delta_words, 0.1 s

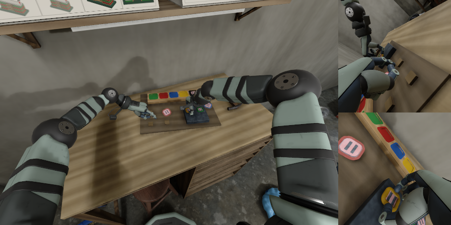R 108 553 512, 1 100 -3, -18 3 98, 17, tips 14 18 91, 14 58 92, 5 38 52, -9 36 47. L -119 549 453, 25 97 2, -97 25 -4, 0, tips 27 -65 79, 24 -92 102, 5 -34 54, -8 -32 49. Base. Head -8 48. Camera 590, 0 75 67, 100 0 0

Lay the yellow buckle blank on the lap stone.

R left 1 down 6 tipaway 0 close 15t500506498i501492497m500500500r500500500 L right 0 tipaway 0t500500500i500499500m500500501r500500500 B500500500
